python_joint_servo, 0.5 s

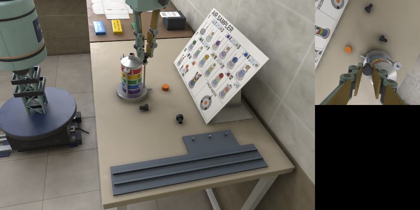R joints 46 41 95 0 44 -156, 599 -588 188, -1 0 -100, -94 -35 1, 25. Torso joints 151. Base. Camera 430 -1360 632, 22 72 -66, 97 -23 7
arm.servo_j([0.800, 0.723, 1.662, -0.006, 0.761, -2.723])
arm.gripper.move(0.025)
torso.move(0.151)
base.move(0.000, 0.000, 0.000)

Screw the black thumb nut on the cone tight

arm.servo_j([0.802, 0.721, 1.664, 0.001, 0.757, -1.914])
arm.gripper.move(0.021)
